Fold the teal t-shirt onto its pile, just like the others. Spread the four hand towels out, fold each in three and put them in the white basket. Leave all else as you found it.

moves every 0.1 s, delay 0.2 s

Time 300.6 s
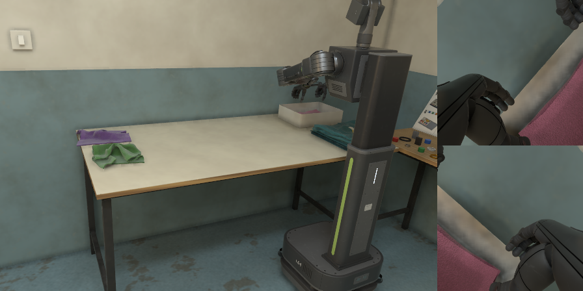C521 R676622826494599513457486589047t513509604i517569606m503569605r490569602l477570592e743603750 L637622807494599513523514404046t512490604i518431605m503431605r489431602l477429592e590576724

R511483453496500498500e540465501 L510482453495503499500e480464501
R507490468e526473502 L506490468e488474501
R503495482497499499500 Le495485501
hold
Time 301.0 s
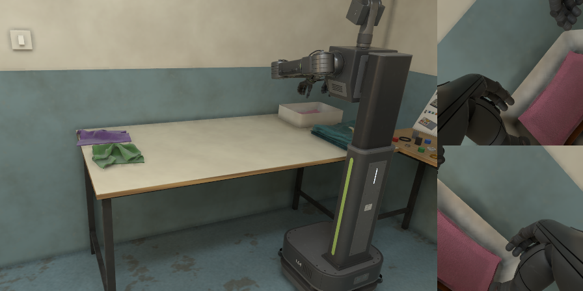C521 R680614810496599510457489590047t513509604i517569606m503569605r490569602l477570592e757593750 L642614792496599510519511402046t512490604i518431605m503431605r489431602l477429592e583565724

hold
hold
hold
R494499495500499500500t500506500i500495500m500495500r500495500l500497500e499497504 L489499491t500494500i500505500m500505500r500505500l500504500e489489496
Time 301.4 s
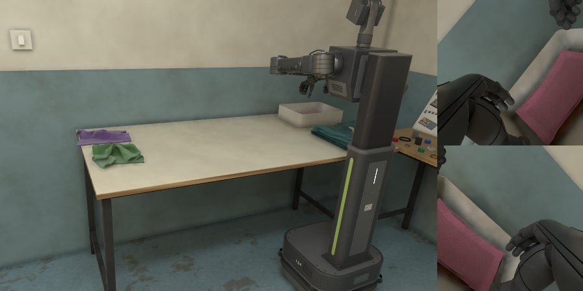C521 R681614808496600508457491590047t513509604i517569606m503569605r490569602l477570592e758591750 L642614789496600508518508402046t512490604i518431605m503431605r489431602l477429592e583564724

R488499491500497500500e498494507 L476499483e477480490
R479499485501495499500m500495500l500497500e496490512 L460499473i500505500m500505500l500504500e462478480
R472499480501493499500t500506500i500497500m500499500l500497500e494489515 L450500465t500495500m500501500l500502500e453484470
R467499476501492499500t500501500i500499500m500499500l499500500e491489517 L444500461t500499500m500501500e449491461
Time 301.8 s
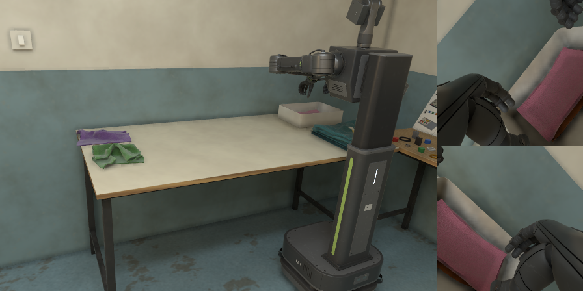C521 R679614806496600508455491589038t513514604i517564606m503565605r490565603l477568592e758590752 L638614787496600508518509402037t513485604i518435605m503435605r489435602l477433592e577559721

R465500473500491500500t500503500i500497500m500499500l500499500e488489518 L442500459t500496500i500502500m500502500e449494454
R465500471500490500500t500498500i501500500e485490518 L442500458t500502500i500500501m500501500e451495449
R464500470500490499500i500501500e482491519 L442500458t500502500e454494444
R463499469500490499500e478492520 L442500457i500499500e457494439
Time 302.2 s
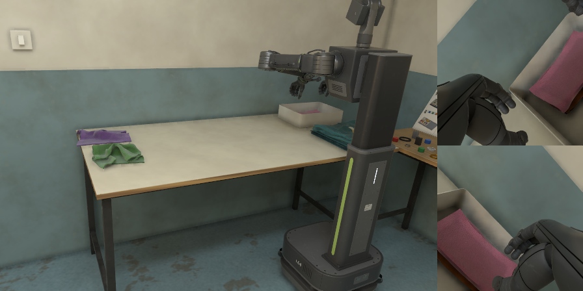C521 R668614799496600509447491584033t513517604i517562606m503563605r490564603l477566592e754586757 L621614774496600508518509402032t513482604i517438605m503437605r489436602l477434592e560557707

R461499468500490499500m500501500e474492521 L443500457e462494435
R460500466500489499500e471492521 L443500456e467494431
R459500465500489499500e468491522 L444500456e472494427
R458500463500489499500e464488523 L444500456e477494424
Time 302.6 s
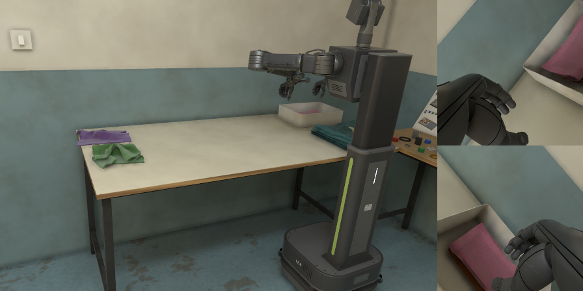C521 R656614789496600508438491578035t513515604i517563606m503563605r490564603l477566592e746584764 L602614761496600508518509402035t512485604i517437605m503437605r489436602l477434592e547555686

R457500462500489500500e460484524 L445500456499500500500
R456500459499489499500e456480525 L445500456
R455500457499488499500e450476524 L446501455
R454501455499488499500e444473521 L446501455499500499500
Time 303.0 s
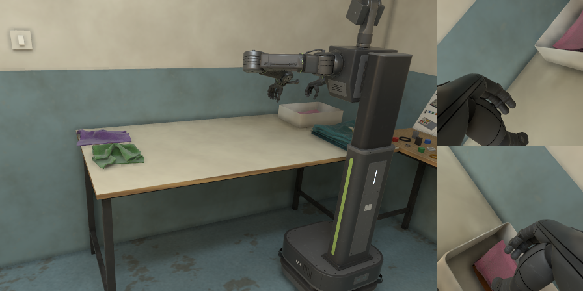C521 R642614777496600508429492570036t513515604i517563606m503564605r490564603l477566592e734579771 L584614747496600508518508402035t512485604i517437605m503437605r489436602l477434592e542553661

R453501453499488499500e439470518 L447501455498500499500
R452501451499488499500e433467513 L447501454
R453501451499488499500e432465508 L449501455498500500500
R459501457499489499500e438467502 L456501461
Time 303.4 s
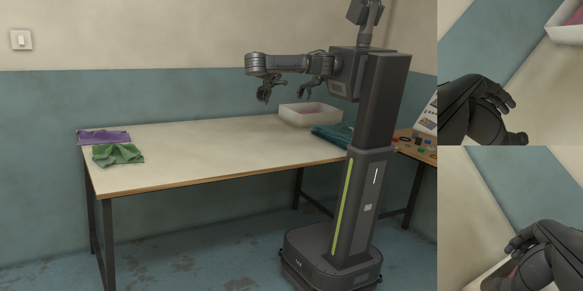C521 R627615762497600507420493560036t513515604i517563606m503564605r490564603l477566592e714570777 L567615732497600507518507402035t512485604i517437605m503437605r489436602l477434592e545552636

R468501466499491499500e452473499 L466500469499500500500
R481500479e470483498 L480500481
R491499489 L491499490
hold
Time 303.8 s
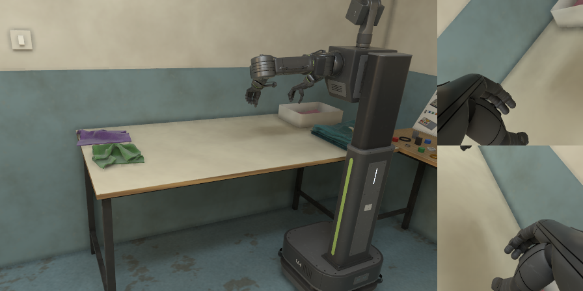C521 R614615748498600506414495550036t513515604i517563606m503564605r490564603l477566592e697561777 L553615719498600505518506402035t512485604i517437605m503437605r489436602l477434592e550553622

hold
hold
hold
hold
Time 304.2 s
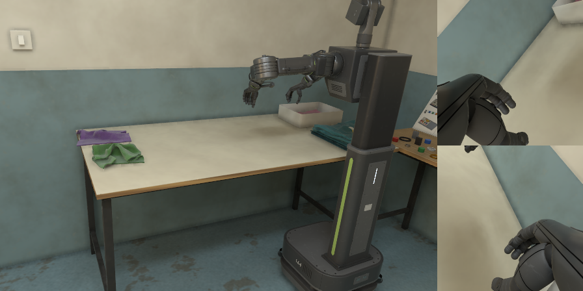C521 R612615747498600505413495549036t513515604i517563606m503564605r490564603l477566592e695560777 L551615718498600505518505402035t512485604i517437605m503437605r489436602l477434592e551553621

R502500500
R503500501 L502500501
L503500501
hold
hold
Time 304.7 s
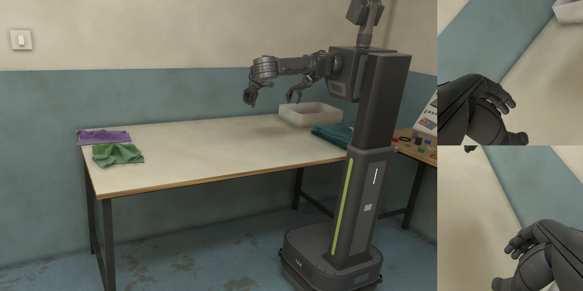C521 R613615747498600505413495549036t513515604i517563606m503564605r490564603l477566592e696560777 L551615718498600505518505402035t512485604i517437605m503437605r489436602l477434592e551553621

hold
hold
B500503500
B500507500
L500499499 B500511500
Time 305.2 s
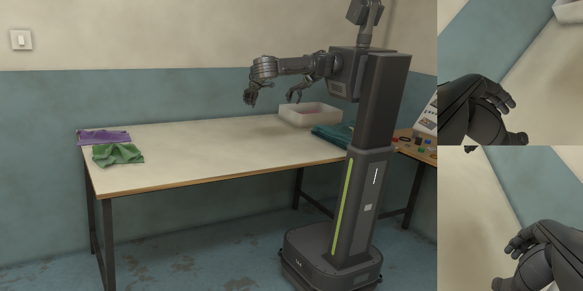C521 R613615747497600505413495549036t513515604i517563606m503564605r490564603l477566592e696560777 L551615718498600505518505402035t512485604i517437605m503437605r489436602l477434592e550553621

B500516500
B500521500
B499525500
B499529500
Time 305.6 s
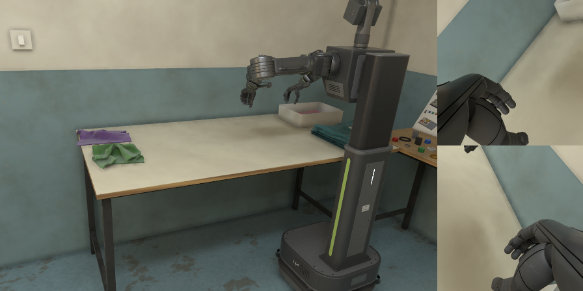C521 R607615744497600505413495549036t513515604i517563606m503564605r490564603l477566592e690560774 L546615715498600505518505402035t512485604i517437605m503437605r489436602l477434592e545553618

B500533500
B500538500
B499542500
R500500499 B499545500
